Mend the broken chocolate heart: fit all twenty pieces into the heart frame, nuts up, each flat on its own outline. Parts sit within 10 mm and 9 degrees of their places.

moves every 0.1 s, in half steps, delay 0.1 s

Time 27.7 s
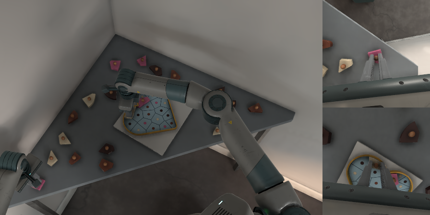C564 R478839406500600500516500599025e558765374 L389842330500600500450500414013e382771245

hold
R503494498 L502496499
R503480498 L502484499
R504462499 L503468500
R509458499 L508452501501502502500
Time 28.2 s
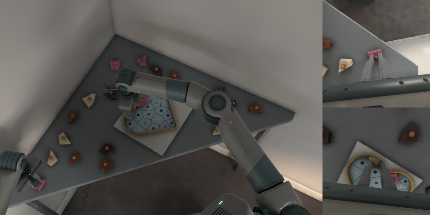C564 R478838406500600500516500599025e558764374 L389842330500600499450499414013e382771245

R514462499 L517446507500508500500
R529474499500502500500 L534448520500516500500
R547482500500502500540 L552454539500528500500
R570490501500504500540 L577464558500540500500
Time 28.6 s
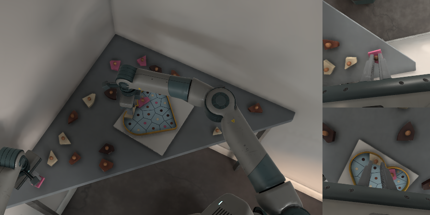C564 R480832406500600500517500599025e560761375 L391834331500600500446500416013e382771247

R588496503500504500540 L597472573500552500500
R602498505500506500519 L614480583500560500500
R610498505500506500500 L622488590500566500500
R612498505499506498500 L625494592500568500500
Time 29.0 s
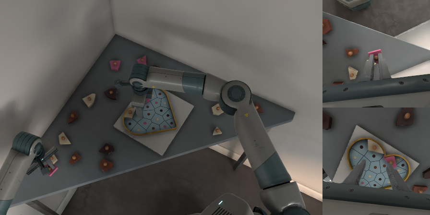C564 R493832407500600501519499598074e575758381 L405829343500600500426500433013e381772262

R614498504499506498500 L627496594500568500500
R614498504499506498500 L627498594502568499500
R614496504498506501500e606490510 L627498594502568499500e539474642
R613496503498506501500 L628498592502568499500e548466638
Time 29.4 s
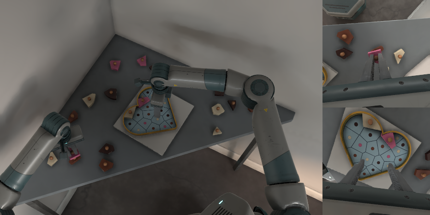C564 R512832408500600501523499597074e594757385 L426828359499600500405499468013e385774286

R613498503498506501500 L627494594500568500500
R614498504499508498500 L627496594500568500500
R614498504499508498500 L627498594500568500500
R614498504499506498500 L625500592502568499500
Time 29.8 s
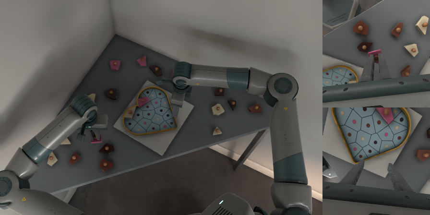C564 R531831409499600500526500596074e613755385 L447828375500600499400500507013e394769310

R614498504499506498500 L625498592502568499500
R614498504500506500500 L627496594502568499500
R611498504500506500500 L628496592503568500500e609494614
R608502503500506500500e588500476 L628498592503568500500
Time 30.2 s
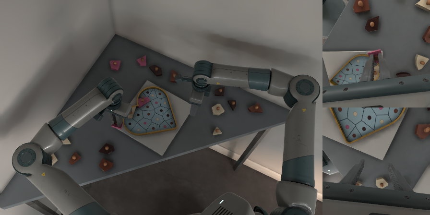C564 R550831410500600500530500595074e630755383 L468828391500600499411500546013e409770331

R604506504499506498500 L625498592503568500500
R588508503 L622498590502566499500
R572512500499504498500 L615504585502562499500
R548508502 L598506575502554499500
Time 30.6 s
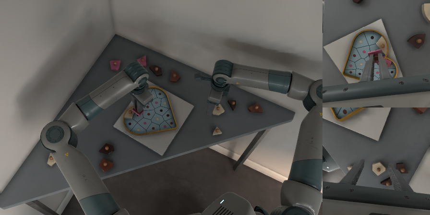C564 R567832411500600500533500594074e645755378 L490828407499600499436500577013e429768349

R530504501500502500500 L578508560502544499500
L552506541503530498500
R505500496 L532504524503518498500
hold
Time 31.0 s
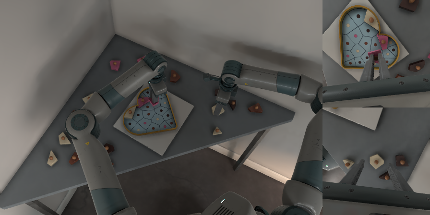C564 R574834411500600500534500594074e651756376 L505830418500600499460501592013e445769358

hold
hold
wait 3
R498496497 L496498498
hold
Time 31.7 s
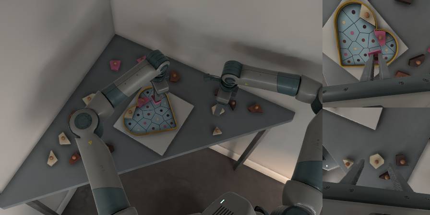C564 R574834411500600500534500594074e651756376 L507830419500600500463500593013e447769358

hold
hold
R499498498
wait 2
R500512500500500500460 L499512496
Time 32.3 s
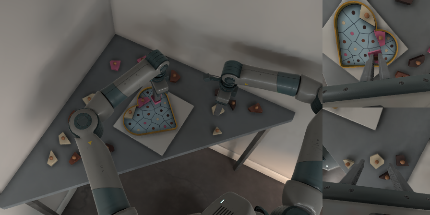C564 R574834411500600500534500594074e651756376 L506830419500600500463500593013e447769358

R502528499500500500460 L499526496
R502538499500500500460 L498536497
R502538499500500500480 L498534497
R500530500 L499528498
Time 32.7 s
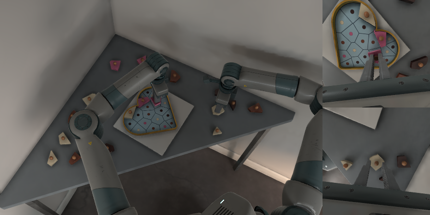C564 R574838411500600500534500594033e651758376 L506835419500600500463500593013e446771358

R500522497 L500520497
L500516497
R500502497502500499486 L499512496
hold
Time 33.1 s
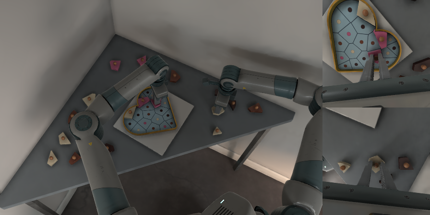C564 R574842411500600500534500594014e651761376 L506838419500600500463500593013e446774358

R499498498502500499496 L499502498501500502512
R499498498500500500500
R499498498500500500496
hold
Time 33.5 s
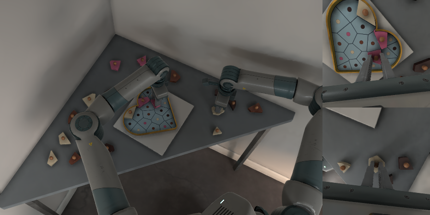C564 R574842411500600500534500594013e651761377 L506839419500600500463500593025e446774358

R499496498 L498494497
R499484498 L498478497
R499470498 L499462498
R495454496500496500500 L497458502499498498500
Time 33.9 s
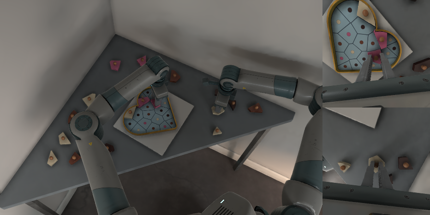C564 R574841411500600500534500594013e651761377 L506838419500600500463500593025e446774358

R488446494500490500500 L492464506500494497500
R471448491500474500500 L481476518501484494500
R453454490500458500500 L466484532504474492540
R432464488500438500500e441482520 L450492551507460490540e485500493
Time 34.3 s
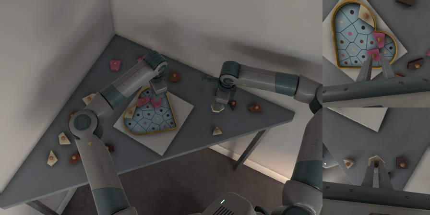C564 R572833411500600500526500597013e650757376 L504832421501600500458500591025e446771358

R414472483500422500500e429488524 L438496564509450486540e479502491
R402480480500410500500e414494528 L429496576513442483500
R393488478500404500500e407502528 L424496582516438484500
R389494476500400500500e403508526 L422496583517436486500
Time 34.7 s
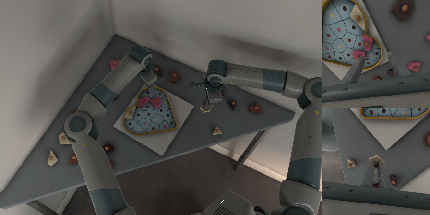C564 R557829408500600500481500598013e639754380 L494832433509599507434500575074e443771356

R389498476501398502500e400510523 L420496585518436487500
R389498476501396502500 L420498585520434490500
R389498476501396502500 L422498586521434492500
R389498476500396500500 L422498586523434494500
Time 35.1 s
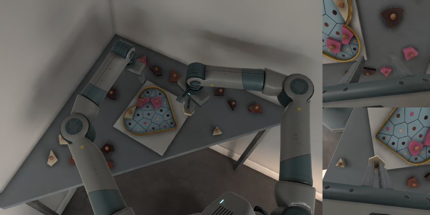C564 R538829405500600500429500570013e623755384 L481832447511597521411500545074e440772355

R390498478500398500500 L422498586524436495500
R395500477501400502500 L424498582522438496500
R400504478501406502500 L428500579522440499500
R416506482501418502500 L439502566520448500500
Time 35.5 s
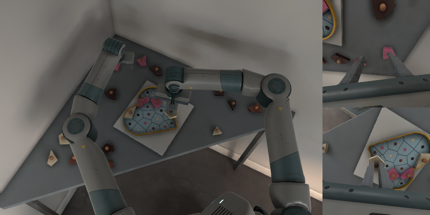C564 R520829401500600500402500518013e605757385 L467832462503594535400500509074e441774356

R432506485501434502500 L451502552517458503500
R453504490501454502500 L469502535511472502500
R473502493501472502500 L481500521507482503500
R488500497500486500500 L494498509
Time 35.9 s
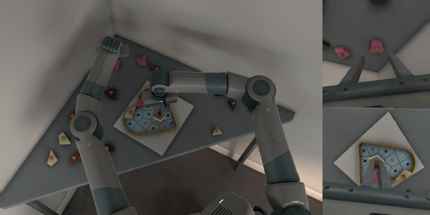C564 R508830399500600500402500481013e593760385 L459833471494591542401500485074e447775358

hold
L502496499
hold
hold
hold
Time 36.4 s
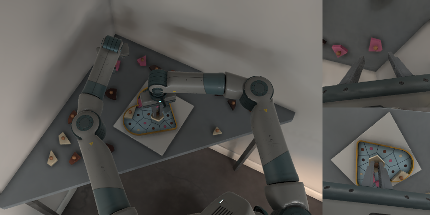C564 R507830399500600500403500477013e591760385 L458833472492590543401500483074e448775359

hold
hold
R504498499 L505496496
R506498498
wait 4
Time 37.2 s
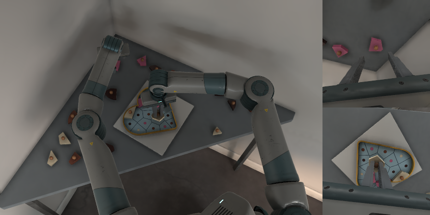C564 R508830399500600500403500477013e592760385 L459833472492590543401500483074e448775359

R502512499 L500512493500500500460
R502524499 L497526490502500499460e493512497
R502534499500498500500 L497538490500500500463
R502534499 L499538491
R500528497 L503528493500500500500
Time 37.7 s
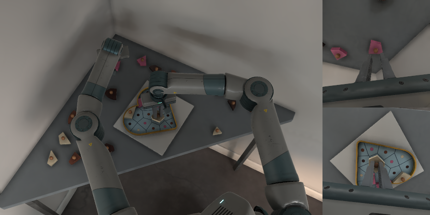C564 R508834399500600500403500477013e591762385 L458836472492590543401500483025e447776358

R502522499 L504520495
R502514499
R502510499 L502502496500500500485
hold
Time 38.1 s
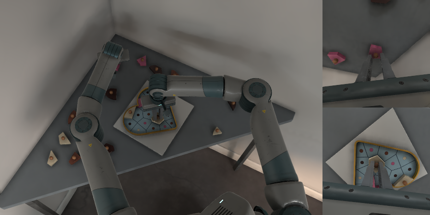C564 R508838399500600500403500476013e591765385 L458841471492590543401500483025e446778358

hold
hold
R502500496500500500512 L503496498500500500496
hold
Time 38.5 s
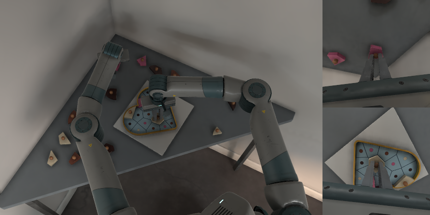C564 R508839399500600500403500476013e591765385 L458841471492590543401500483013e446778358

hold
R502498499
R502494499 L500494497
R502478499 L500482497
R502462499e496476498 L502468496
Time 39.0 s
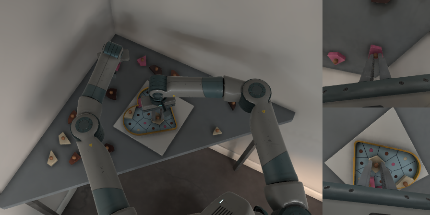C564 R508839399500600500403500476025e591765385 L458841471492590543401500483013e447778358

R507458500501502502500 L506454491501504502500
R515462504501506502500 L509448481501510502500
R531474512501512502500 L517448466500526500500
R549482524503518500540 L526454447500540500500
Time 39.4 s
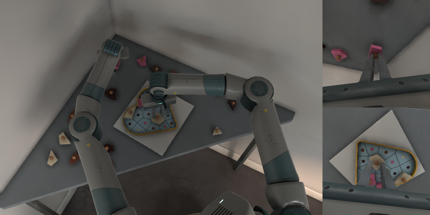C564 R508833400500600500403500477025e592761385 L459835470493590543401499485013e445775357

R572490535503526500540 L540462422499560498500
R592494542504534499540 L552472401499576498500
R608498550504540499540 L561480382499590498500e410510439
R616498555504544499540 L566488373499598498500
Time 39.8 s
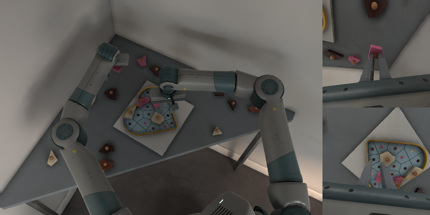C564 R519831405500600502400500491025e602760386 L464828460506590544401499515013e431774350

R620498557504544499531 L567492368499602498500
R620498557504544499500 L567496368499604498500
R620500557504544499500 L567498368497604500500
R620500557504546499500e582496488 L567498368497604500500e478514479
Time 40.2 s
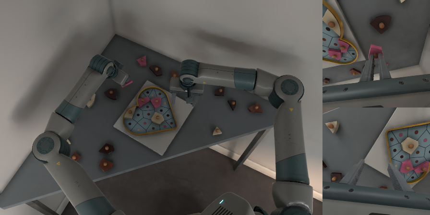C564 R538831414501600504401500516074e619759385 L474827438528590533425499566013e418777340

R621498556506546498500 L566500366497602500500
R621498556505544496500 L566500366499602498500
R617500553505542496500 L564500370499600498500
R609504552505540496500 L560502378499596498500
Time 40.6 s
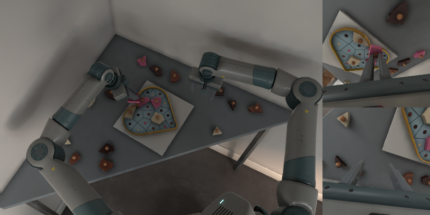C564 R558831424503600507409500542074e633758382 L485827416542590512474499597013e414779336

R593506544503536498500 L551506397497582500500
R576508537503528498500 L541508414497566500500
R552506524502520499500 L528506440499546498500e515504514
R532504514502512499500 L518504460500530500500
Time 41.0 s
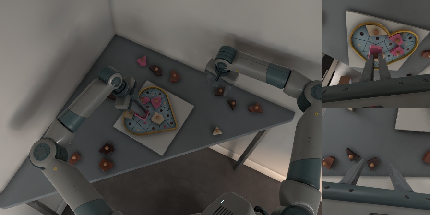C564 R575833432506600508420500560074e642760380 L494828398542590490523500597013e416782337

R516502506
L503500490500506500500
hold
hold
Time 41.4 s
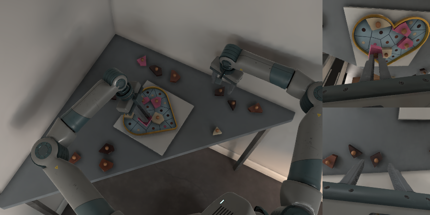C564 R579833434506600508424500564074e644760379 L496829394541590484536500593013e416781338

hold
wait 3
R498498497 L499498498
hold
hold
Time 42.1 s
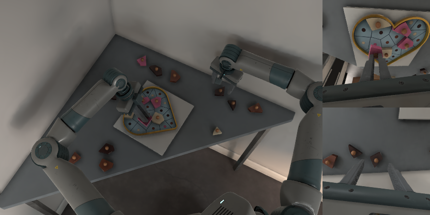C564 R579834434507599508423500564074e644760379 L496829394541590484536500593013e416782338

hold
R502512499500500500460 L499512498
R502526499500500500460 L497526500
R502538499500500500460 L497534500
R500538497500500500487 L497534500
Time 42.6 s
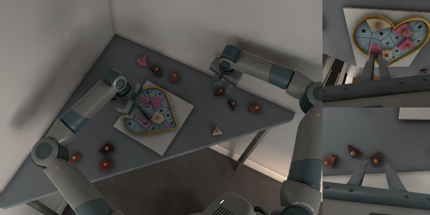C564 R579835434507599508423500564038e644761379 L496831394541590484536500593013e416783338

R500530497 L500528497
R500520497 L502522499
L503516498
R500504497502500499485 L502512499
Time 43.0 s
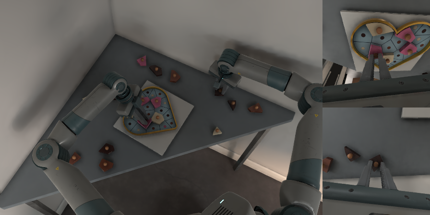C564 R579841434507599508423500564025e643764380 L495836394541590484536500593013e416785337

L502506499
R500498497 L502502499500500500512
hold
R502498499500500500496 L500498497
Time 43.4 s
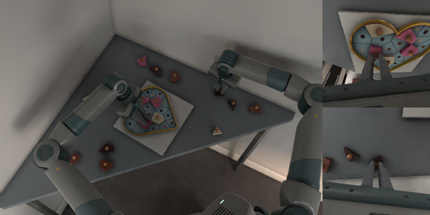C564 R579842434507599508423500564013e643764380 L496838394541590484536500593025e416786337

hold
R502496499 L499494498
R500484497 L499480498
R499470498 L500464500
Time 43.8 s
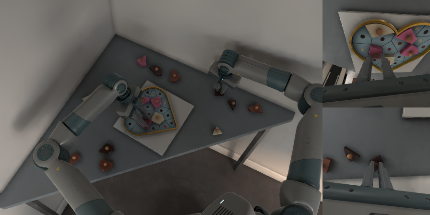C564 R579842434507599508423500564013e643764380 L496838394541590484536500593025e416786337

R494454495 L501462504500496500500
R489448491500498500500 L501470514500490500500
R471448484500494500500 L500480537499476498500
R454454474500490500500 L497488564500460497540
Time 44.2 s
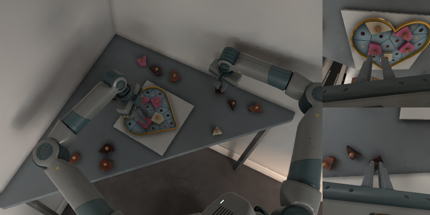C564 R578836434507599508423500564013e643761380 L496833395541590485534500594025e417784338

R431464463500484500500e458476510 L496494597500442497540e516492516
R412472453500480500500 L493496621500426497540e522492521
R397480446500478500500 L494496642502414496500e530488528
R389488442498476501500 L492498653502406496500
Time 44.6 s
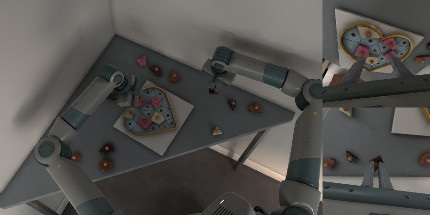C564 R568829429506599509418500558013e638757381 L495831409545589497505500600074e419783340

R386494441498474501500 L490498660504402495500
R385496440498474501500 L491498662504400495500
R387498439500474500500 L491498662505400496500
R387498439501474502500 L491498662506400498500e587480558
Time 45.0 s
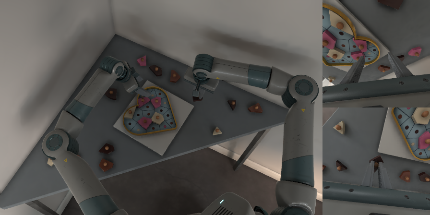C564 R549828419505599509411500545013e625756384 L493832436542588522452501588074e425781346

R391500441501476502500 L492498656506404498500
R396504444501476502500 L492496649507408500500
R411506451498480501500 L492498626507420500500
R426506459498484501500e434504501 L495500602506434501500
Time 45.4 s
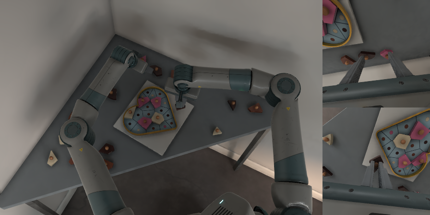C564 R530828410504599510405500532013e611756385 L492832463525587542413501549074e441778356

R450506472500488500500 L496502570506454501500
R470502482 L498500541504472502500
R486500491 L498500518
hold
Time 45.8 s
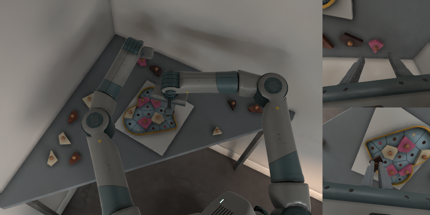C564 R520830405503599510403501524013e601756385 L491832477511586550402501520074e457776362

hold
hold
hold
hold
R503498498
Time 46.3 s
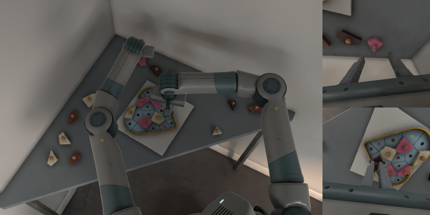C564 R519830404503599510403500524013e601756385 L491833478509586551402500518074e458776362

hold
hold
R502498499
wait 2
R502512499 L500510493500498500460
R500526500 L499524491500498500460
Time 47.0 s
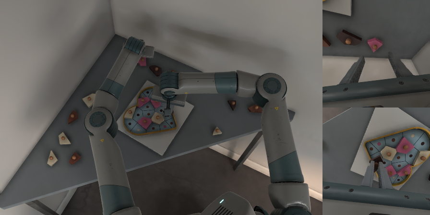C564 R519830404503599510403500524013e601756385 L491833478509586551402500518074e458776362

R500536500 L499536491500500500460
R500534500 L498538494
R500528497 L499528496
R502522496 L502518496
